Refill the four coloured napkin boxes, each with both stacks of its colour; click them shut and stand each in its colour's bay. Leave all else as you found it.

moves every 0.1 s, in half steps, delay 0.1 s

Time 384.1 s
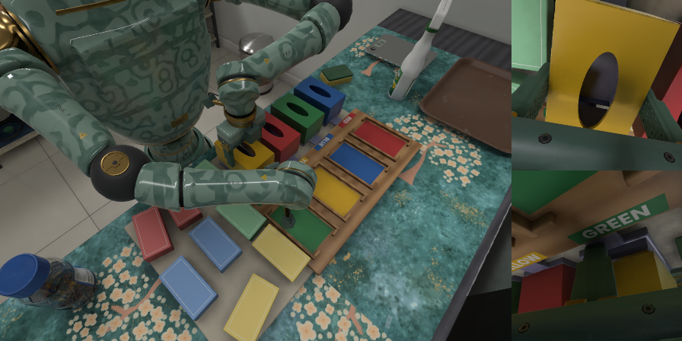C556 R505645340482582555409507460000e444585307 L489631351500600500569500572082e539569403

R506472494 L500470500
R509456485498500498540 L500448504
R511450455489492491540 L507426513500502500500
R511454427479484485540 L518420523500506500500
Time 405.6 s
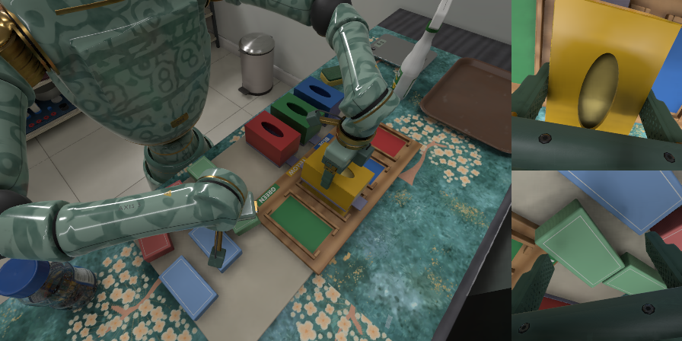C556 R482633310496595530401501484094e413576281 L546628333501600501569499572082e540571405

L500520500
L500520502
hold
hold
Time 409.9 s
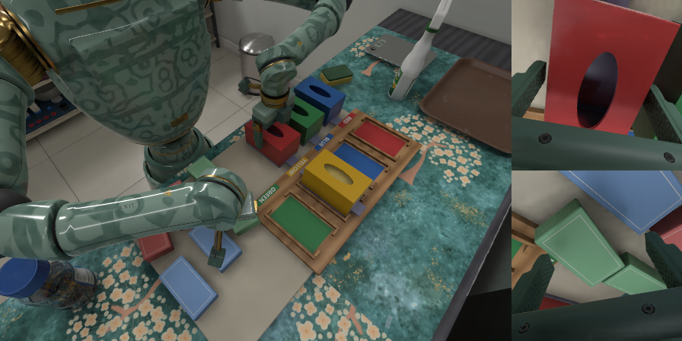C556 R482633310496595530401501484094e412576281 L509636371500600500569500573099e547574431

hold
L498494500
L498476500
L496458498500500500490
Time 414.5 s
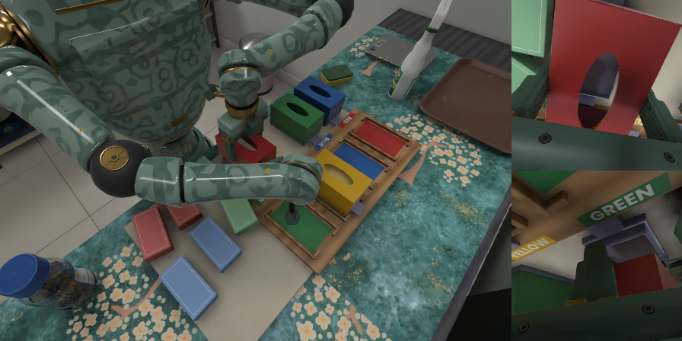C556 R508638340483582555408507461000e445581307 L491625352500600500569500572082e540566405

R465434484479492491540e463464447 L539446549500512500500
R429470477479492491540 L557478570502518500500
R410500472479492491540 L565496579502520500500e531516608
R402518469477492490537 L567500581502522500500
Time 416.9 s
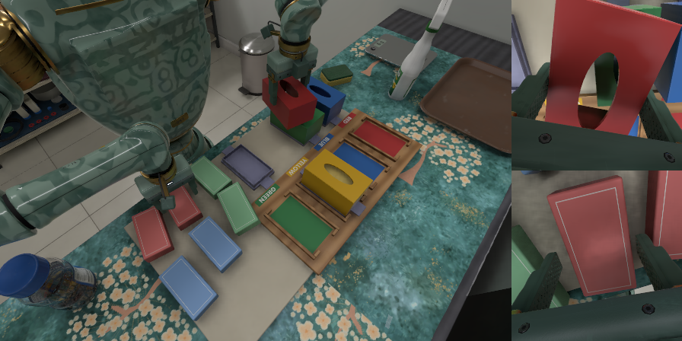C556 R448643323500600500419500441077e393576277 L519614385500600500587500549082e547563452

R498516500
R500510500
hold
hold
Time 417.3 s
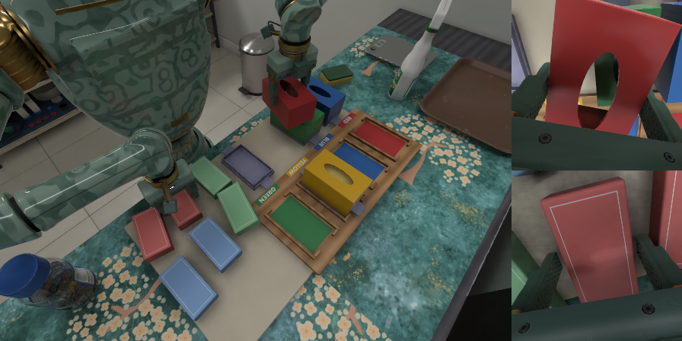C556 R448646323500600500419500441077e393578277 L519614385500600500587500549082e547563452

R500498500500498500474
hold
hold
hold
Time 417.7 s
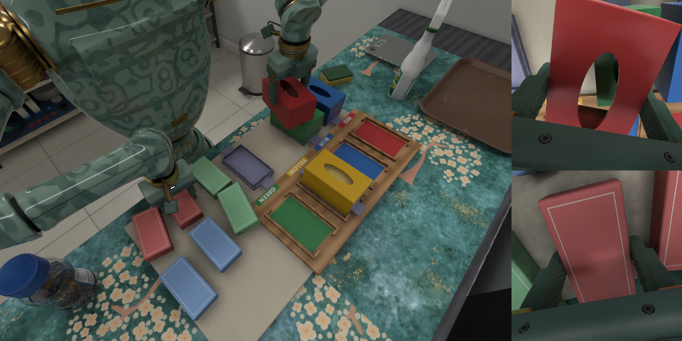C556 R448646323500600500420500440061e393578277 L519614385500600500587500549082e547563452

R498494502
R500470502
R506446502
R531436512500494500492
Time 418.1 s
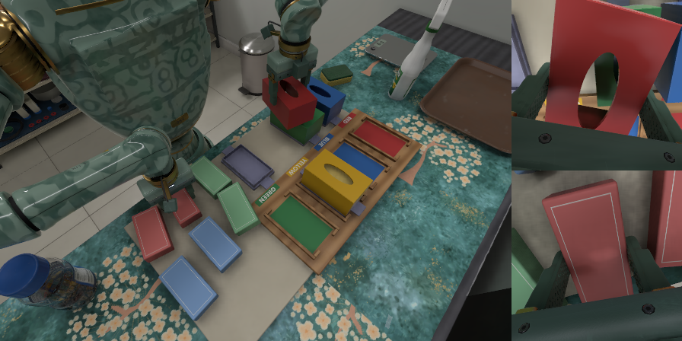C556 R448645323500600500420500440056e393576277 L519614385500600500587500549082e547563452

R563440524500488500500
R586460534500484500500
R596480537500482500504
R580492531500486500500
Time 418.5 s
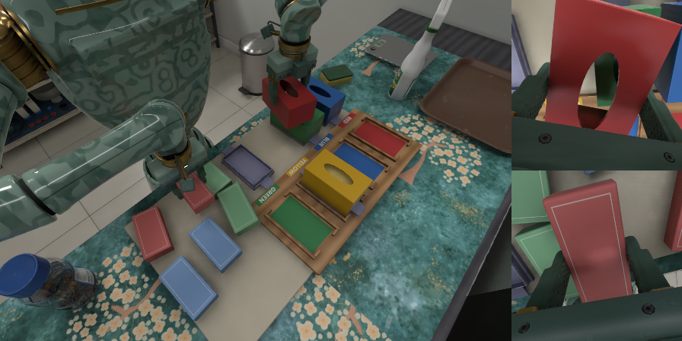C556 R461632328500600500425500434055e407570279 L519614385500600500587500549082e547563452

R559498524500490498500
R531500512500494498500
hold
hold
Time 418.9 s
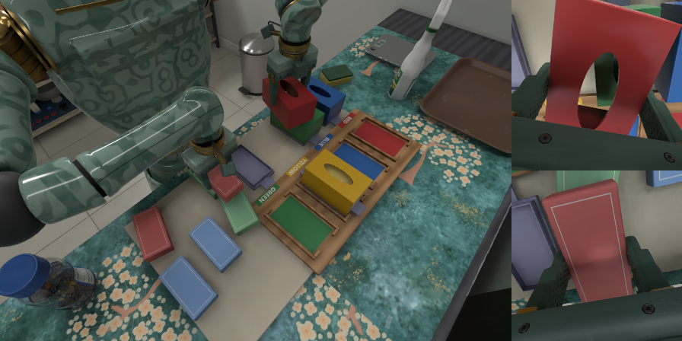C556 R474631333500600500430500428056e421569284 L519614385500600500587500549082e547563452

hold
hold
hold
R515500521
R531500542
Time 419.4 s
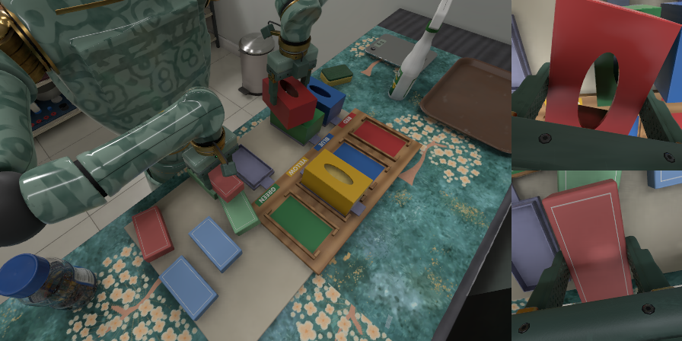C556 R474631333500600500431500428056e421570284 L519614385500600500587500549082e547563452

R546502563
R555504574
R551510570
R540518559500500498500
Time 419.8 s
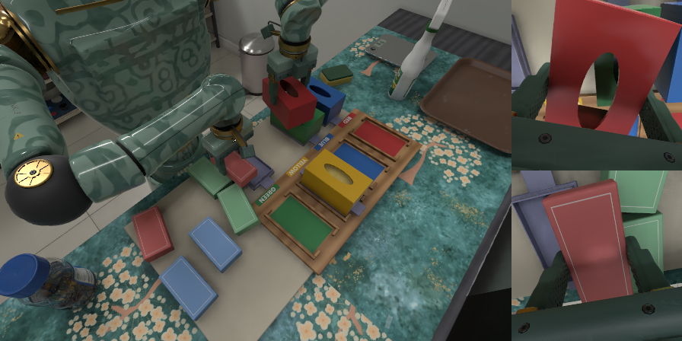C556 R482631343499600500431499428056e434571293 L519614385500600500587500549082e547563452

R524530536
R509538513
R500534502
R498524500
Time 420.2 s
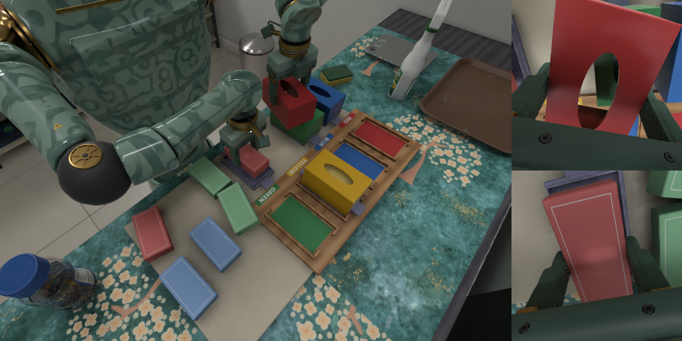C556 R490638354500600500430500428056e441575300 L519614385500600500587500549082e547563452

R498520500
R500518500500500500523
R500510500
hold
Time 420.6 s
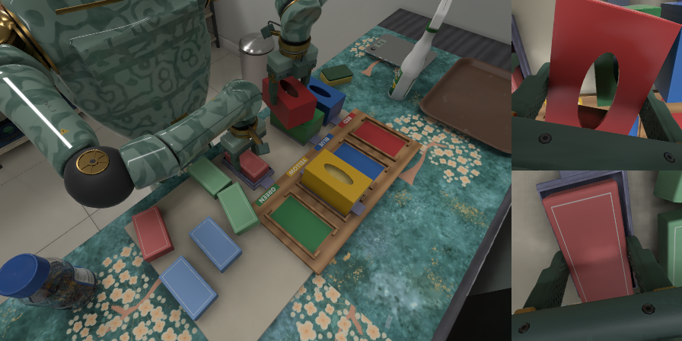C556 R490643354500600500431500428073e441578301 L519614385500600500587500549082e547563452

hold
R498494500
R496472498
R491450491500502500510
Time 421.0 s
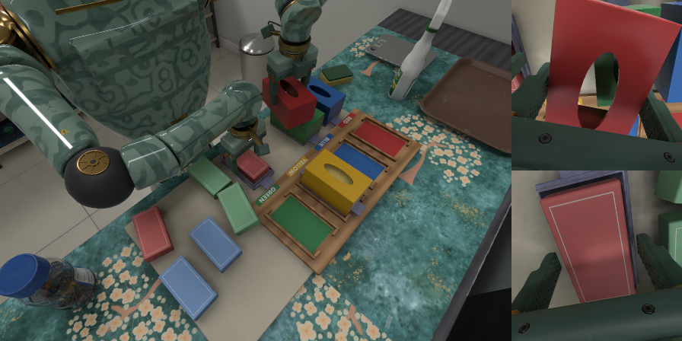C556 R490643354500600500431500428079e441578301 L519614385500600500587500549082e547563452

R468450468500506500500
R442460444500510500500
R426468431500510500500
R425476427500512500500
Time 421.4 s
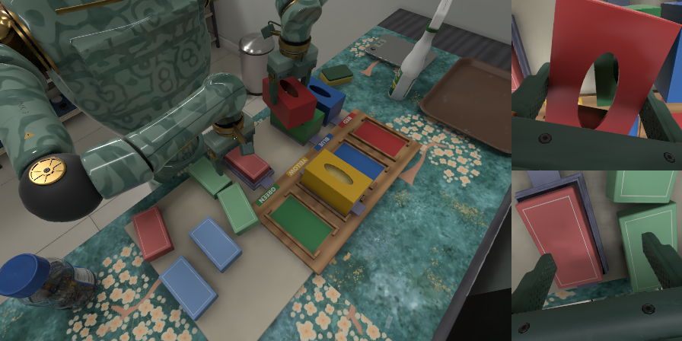C556 R481632345501600500427500432089e434572293 L519614385500600500587500549082e547563452

R425488427500512502500
R423498427500512502500
R421504425500512502500
R421506425500512502500
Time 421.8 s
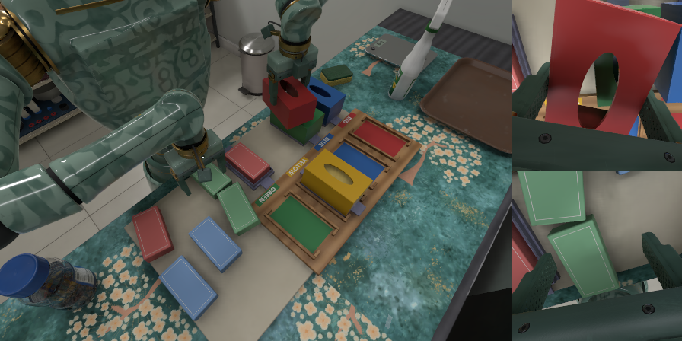C556 R464630329501600500421501439089e413570280 L519614385500600500587500549082e547563452

R423512427498512502500
R425520429498512500500
R425528429500512500500
R428532431500512502500
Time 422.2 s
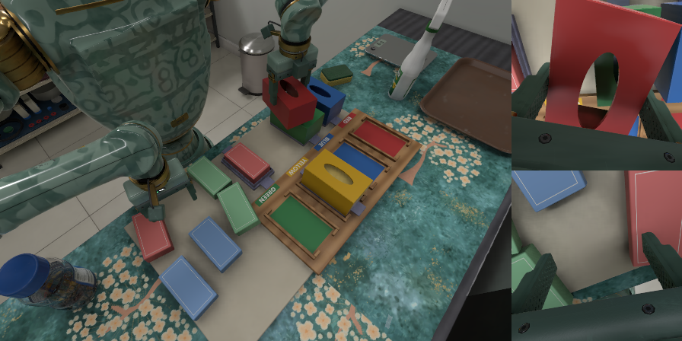C556 R448634312501600500416501446089e388569275 L519614385500600500587500549082e547563452

R442526444500510502500
R459520461500506502500
R477510480
R492502493498502500500
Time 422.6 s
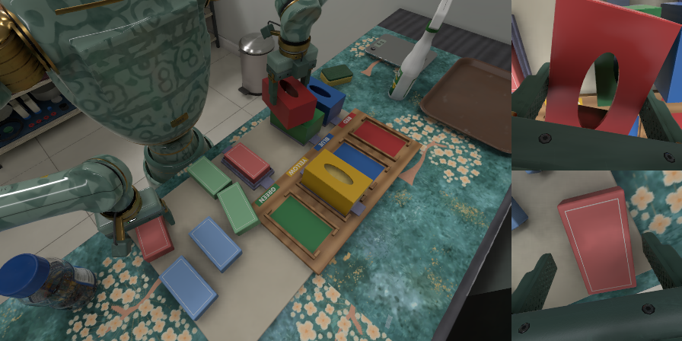C556 R436639301500600501412500452089e370570277 L519614385500600500587500549082e547563452

hold
hold
R495512512500498500500
R491524521
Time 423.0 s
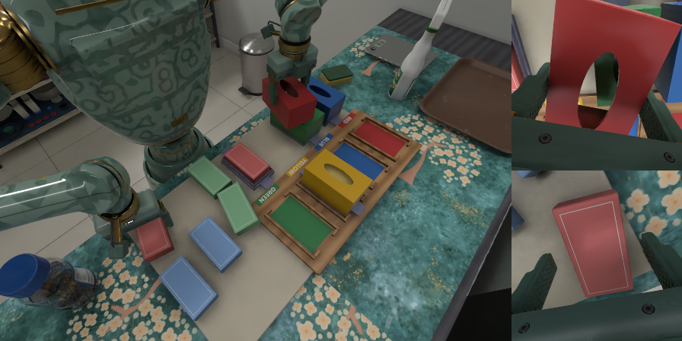C556 R436639301500600500412500452089e368570277 L519614385500600500587500549082e547563452

R493532516
R496532506
R498520500
hold
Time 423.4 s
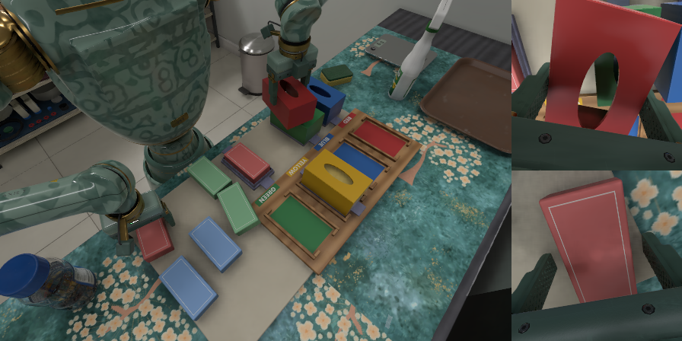C556 R435646304500600500413500451089e369573277 L519614385500600500587500549082e547563452

hold
R500498502500500500463
hold
hold
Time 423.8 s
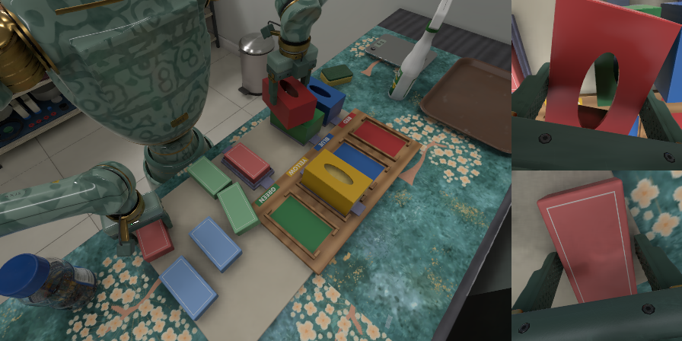C556 R435646304500600500413500452063e369573278 L519614385500600500587500549082e547563452

hold
R500496500
R500472500
R504448502500498500491
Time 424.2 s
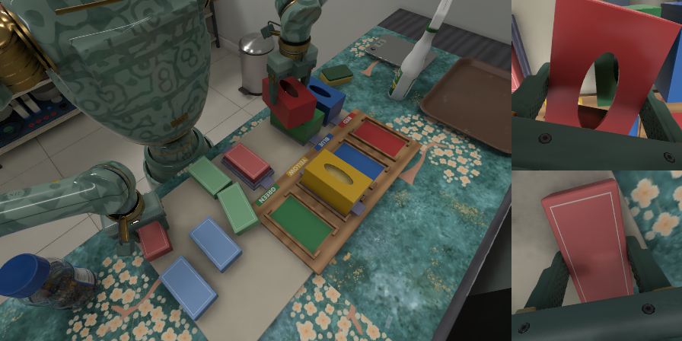C556 R435646304500600500413500451057e369573278 L519614385500600500587500549082e547563452

R525440520500494500500
R550444537500490500500
R571458551500486500504e597486489
R580474560500482500500e615490496
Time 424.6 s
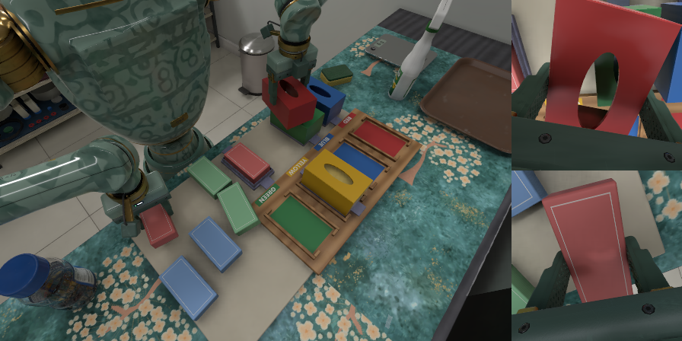C556 R442633309500600500415500447055e376569276 L519614385500600500587500549082e547563452

R582484564500482500500
R584488564500482498500
R584496562500482498500
R580502560502482498500
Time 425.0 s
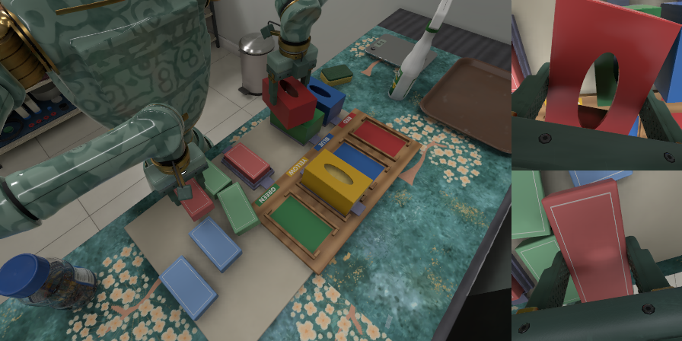C556 R458630321500600499423499437055e401568277 L519614385500600500587500549082e547563452

R565504550502486498500
R546504535500490498500
R523502518
hold
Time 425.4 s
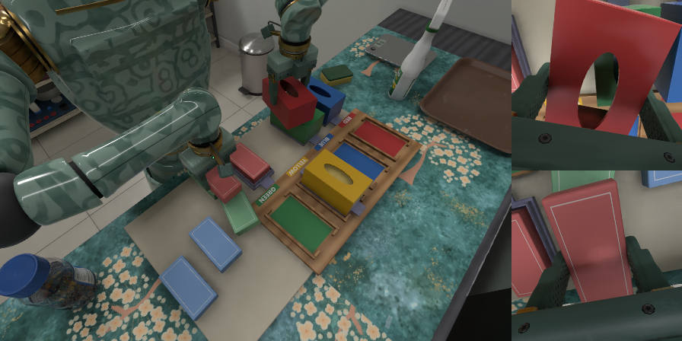C556 R473631332500600500430500429055e419569283 L519614385500600500587500549082e547563452

R500500500500500500500
hold
R502500504
R515500521
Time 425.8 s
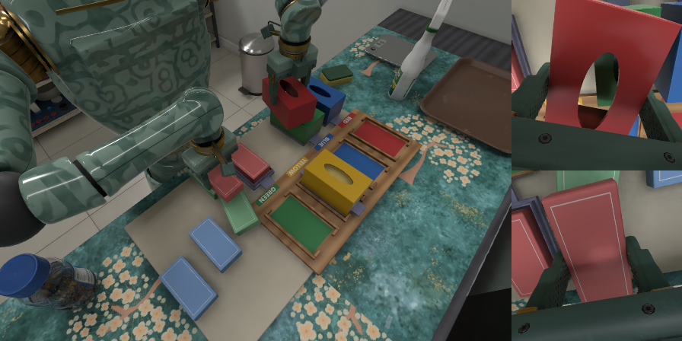C556 R474631333500600500430500428055e420569284 L519614385500600500587500549082e547563452

R531500542
R548502563
R557504576
R550504567
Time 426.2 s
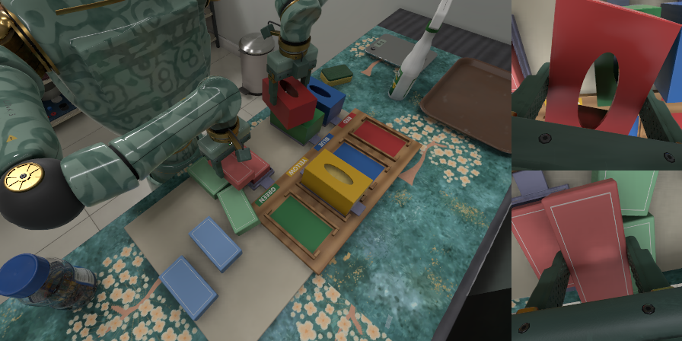C556 R480631341499600500430499428055e430570290 L519614385500600500587500549082e547563452

R535506548
R522510530
R511512517
R503516508
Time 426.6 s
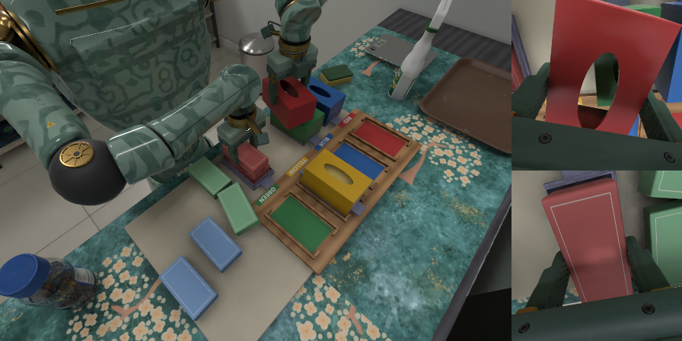C556 R489633353500600500430500428055e440572299 L519614385500600500587500549082e547563452

R500518502500500500523
R500512500
hold
hold
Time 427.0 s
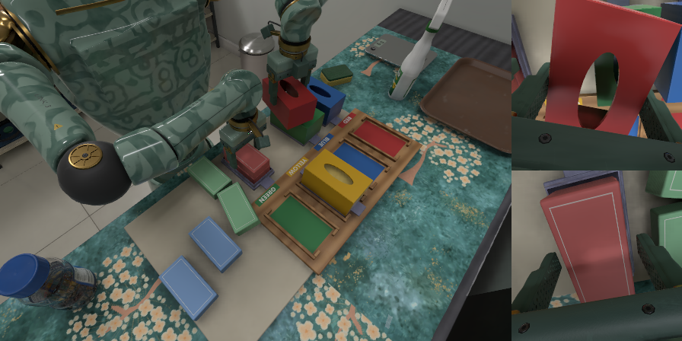C556 R490637354500600500430500428078e441574300 L519614385500600500587500549082e547563452

R498498500
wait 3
R506478494
R511460483502502500500 L496498498
R507462456506512502500 L483500481500496500500
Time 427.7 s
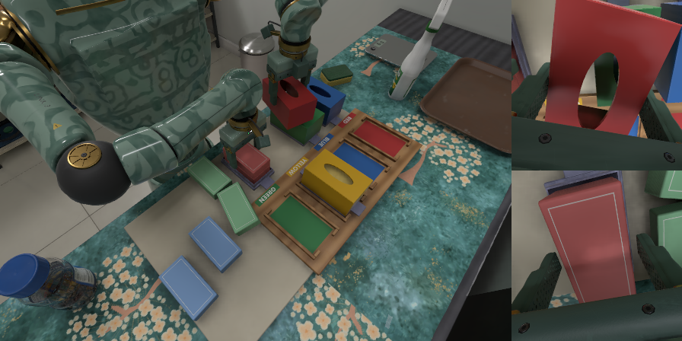C556 R490635353500600500430500428078e441573300 L519614385500600500587500549082e547563452

R499472430510524505500 L467502462500490500500
R490488415516534507500 L450502440500484500500
R484498411517538509516 L439504428500480500500
R478508412517538509500 L433504423500478500500e492498387
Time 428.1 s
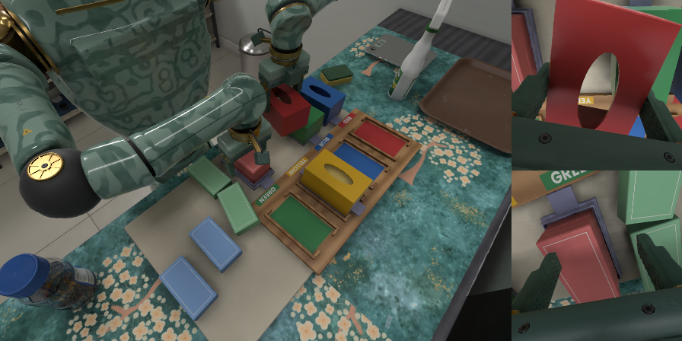C556 R490629339497600508419502441078e433571292 L512615377500600500583500555082e548562440

R476512414517538509500 L435504423498480500500
R474514416515540509500 L435506425498480500500
R473514420515538509500 L438508432498480500500
R476512436514530507500 L453510449498488500500
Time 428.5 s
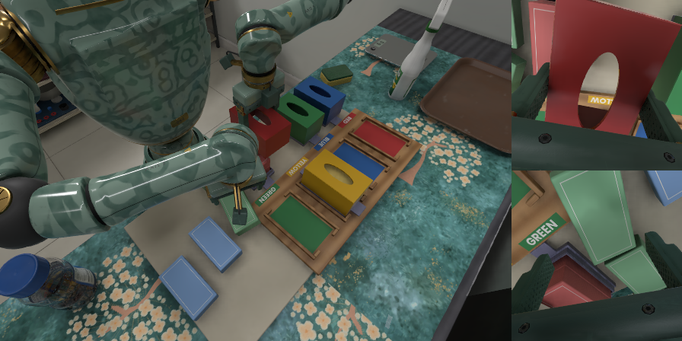C556 R486631320495597522405502468094e419575284 L498616361500600501574499568082e545560415

R483508457508520505500 L470516466500494502500
R493504480504510504500 L487524485e491528481
L496532496
L500542500498500500500
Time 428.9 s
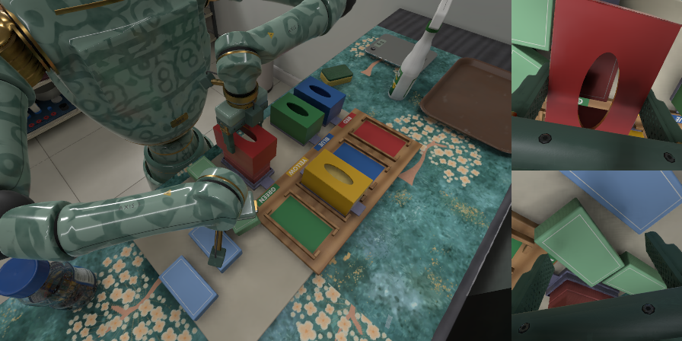C556 R482633310495595531401500484094e413577282 L490620352500600501569499572082e540563405

L500548502
L498544502
L500536502
L500526502
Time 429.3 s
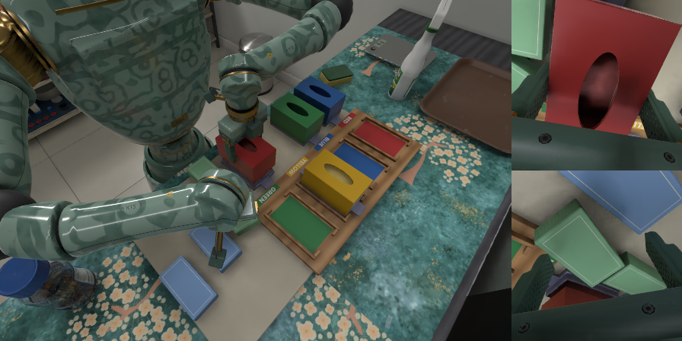C556 R482633310495595531401500484094e413577282 L490629352500600500569500573082e540570405

L498516502
L498508500
hold
hold
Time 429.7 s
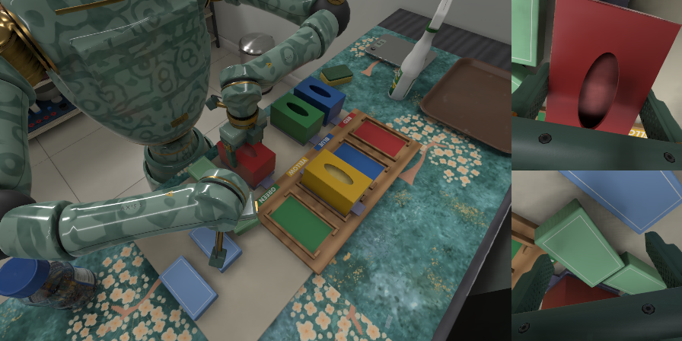C556 R482633310495595531401500484094e413577282 L490634352500600500569500572082e539573405

hold
L500508502
L500518502
L500522500
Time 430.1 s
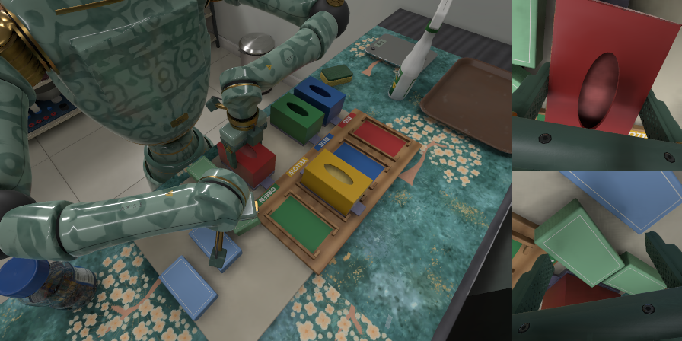C556 R482633310495595531401500484094e413577282 L490636352500600500569500572082e539574405

L500522500
L500524502
hold
hold
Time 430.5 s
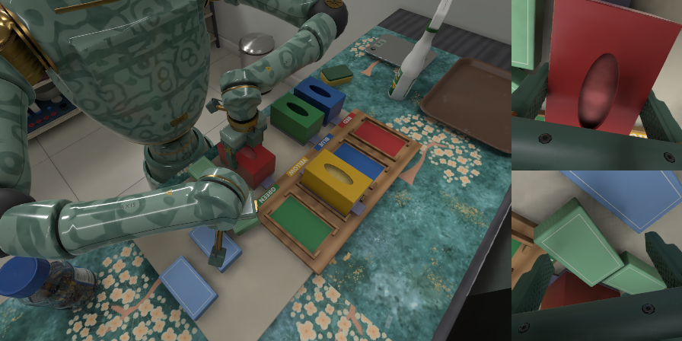C556 R482633310495595531401500484094e413577282 L490637352500600500569500572082e539575405

hold
L500502502
L500486502
L500468502e502484500
L498460502
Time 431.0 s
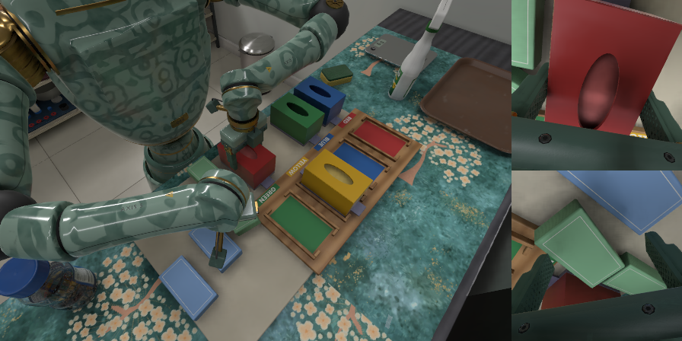C556 R482633310495595531401500484094e413577282 L491636352500600500569500572082e539574405

L498474500
hold
hold
hold
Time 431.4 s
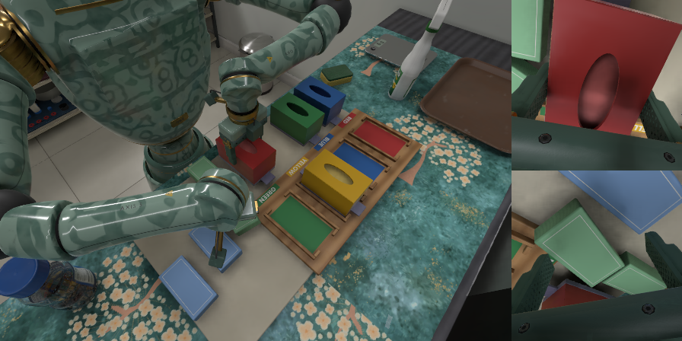C556 R482633310495595531401500484094e413577282 L490631352500600500569500572082e540571405

L514474507
L531450512
L555438520
L574434525
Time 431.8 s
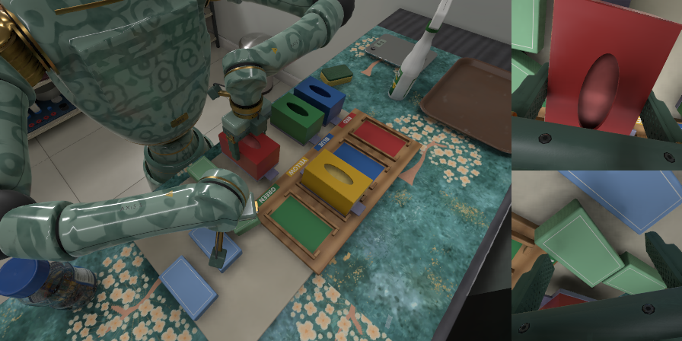C556 R482633310495595531401500484094e413577282 L493627353500600500569500572082e542567408

L586436530
L590442530
L596460531e515490573
L602480533
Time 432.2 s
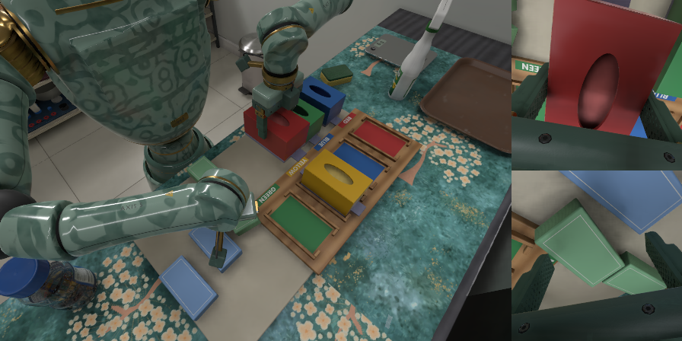C556 R482633310495595531401500484094e413577282 L512612359500600500569500572082e547559423

L606494537
L606498535500500498500
L606502535
L606504535
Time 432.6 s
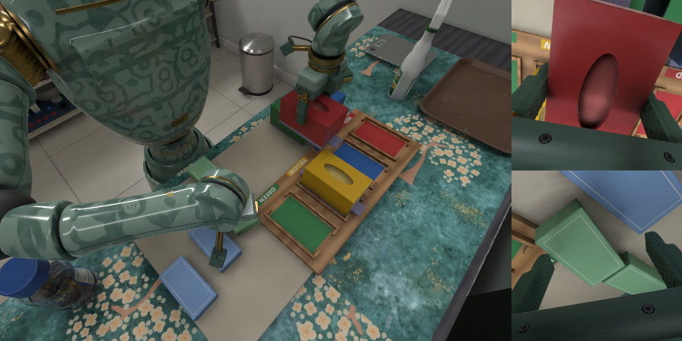C556 R482633310495595531401500484094e413577282 L532610366499600500569500572082e548560438

L606504535
L606506537
L606508537
L604512535
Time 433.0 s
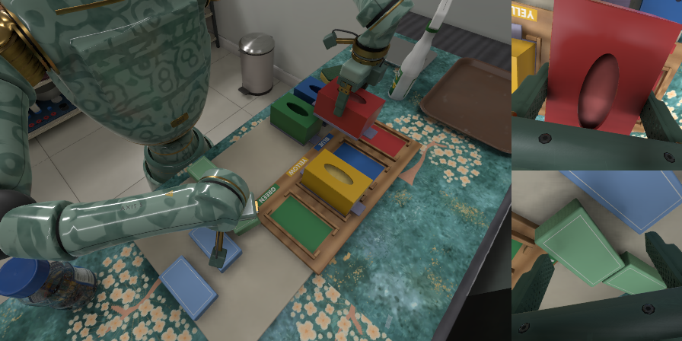C556 R482633310495595531401500484094e413577282 L558611375499600500569500572082e548562446

L594532530
L576552525
L551560517
L527552510498500496500
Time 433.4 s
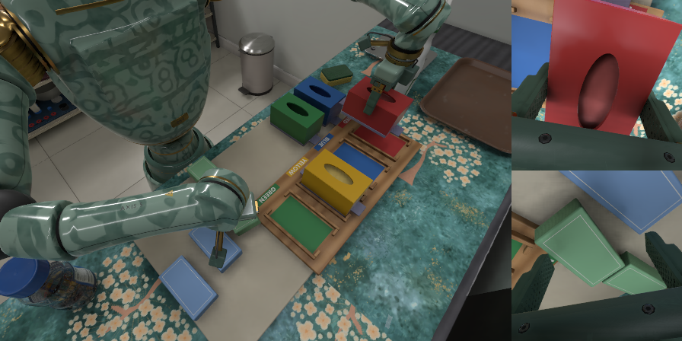C556 R482633310495595531401500484094e413577282 L579618381499600501569500572082e548567446

L512530503
L502510500
L498500500500500500500
hold
